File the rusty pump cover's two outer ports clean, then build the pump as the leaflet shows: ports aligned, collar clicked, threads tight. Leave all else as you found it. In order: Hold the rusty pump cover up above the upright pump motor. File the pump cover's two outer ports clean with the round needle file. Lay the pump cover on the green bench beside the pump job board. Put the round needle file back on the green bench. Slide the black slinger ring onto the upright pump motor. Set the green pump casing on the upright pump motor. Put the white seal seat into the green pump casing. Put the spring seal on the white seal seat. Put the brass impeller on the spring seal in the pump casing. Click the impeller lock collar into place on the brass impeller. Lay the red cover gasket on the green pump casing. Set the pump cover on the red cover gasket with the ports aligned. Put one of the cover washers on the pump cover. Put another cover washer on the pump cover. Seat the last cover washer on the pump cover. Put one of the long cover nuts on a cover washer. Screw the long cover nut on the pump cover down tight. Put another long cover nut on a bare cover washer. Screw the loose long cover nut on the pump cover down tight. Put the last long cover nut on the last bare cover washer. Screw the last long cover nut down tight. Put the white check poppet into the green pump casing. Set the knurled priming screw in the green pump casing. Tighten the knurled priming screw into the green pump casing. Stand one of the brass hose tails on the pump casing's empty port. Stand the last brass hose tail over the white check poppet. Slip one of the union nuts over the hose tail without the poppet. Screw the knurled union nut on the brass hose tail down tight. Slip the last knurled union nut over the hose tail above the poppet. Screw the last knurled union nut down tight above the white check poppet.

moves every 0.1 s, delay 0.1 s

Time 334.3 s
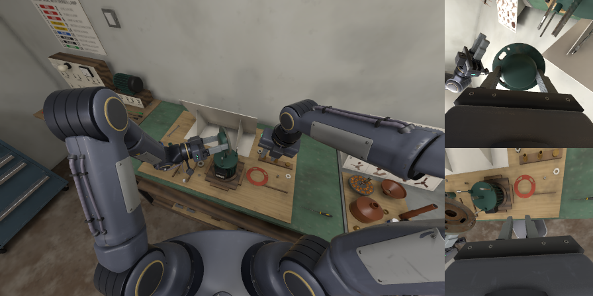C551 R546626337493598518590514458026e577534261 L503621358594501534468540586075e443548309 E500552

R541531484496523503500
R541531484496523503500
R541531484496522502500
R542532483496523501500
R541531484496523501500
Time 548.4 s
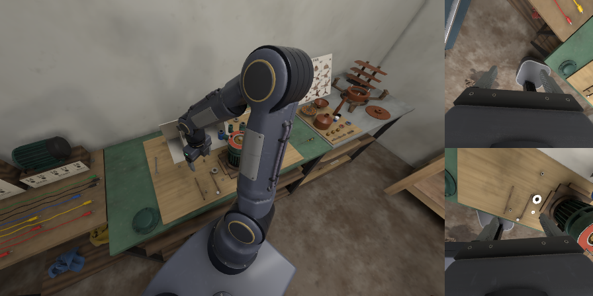C551 R474651348502600501559498581090e517536318 L347620243501600500548499588092e422539238 E454552

R460519470500495501500
R461519470499495501500
R460520469499495501500
R460519470500495501500
R459519469500495501500
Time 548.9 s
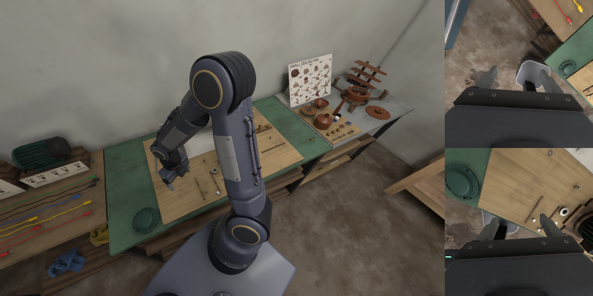C551 R452662332501600500551499586090e494541319 L348620243501600500548499588092e422538238 E454552

R461520470500495501500
R460520469500495500500
R460520470500495500500
R460519469500495501500
R462519471500495501500
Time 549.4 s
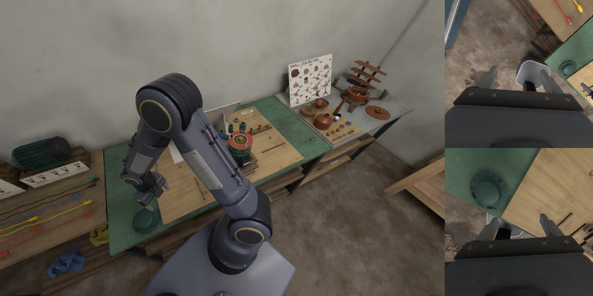C551 R430673316501600501543499590090e472550313 L348620243501600500548499588092e422538238 E454552

R466517474499495501500
R472513479
R480509485500498501500
R490504492
R498501498
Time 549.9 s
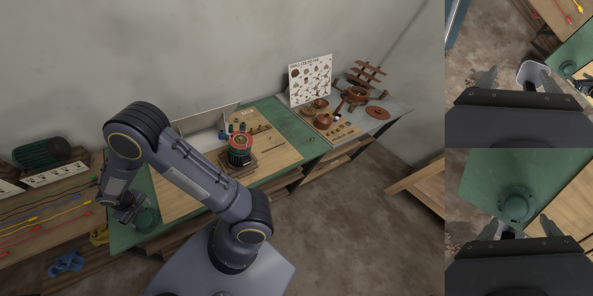C551 R415680305501600500537499593090e461558307 L348620243501600500548499588092e422538238 E454552

hold
hold
hold
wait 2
R502499501
hold
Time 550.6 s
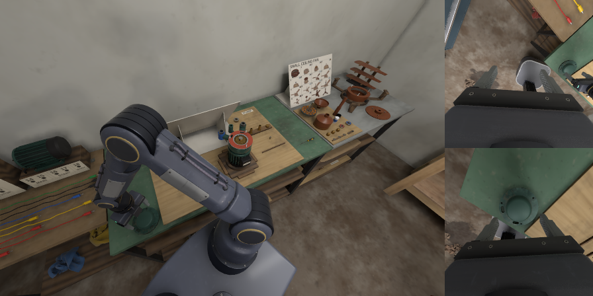C551 R414680305500600500537500593090e461558308 L348620243501600500548499588092e422538238 E454552

hold
hold
R501511500
R501522499
R501526499
R501522500
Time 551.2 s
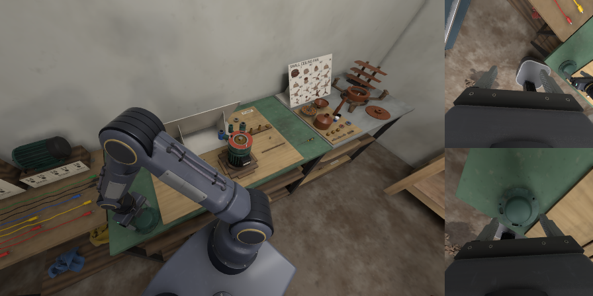C551 R414688305500600500537500593090e456563307 L348620243501600500548499588092e422538238 E454552

R501518500
R501514500
R501511500
R501510500
R501506500
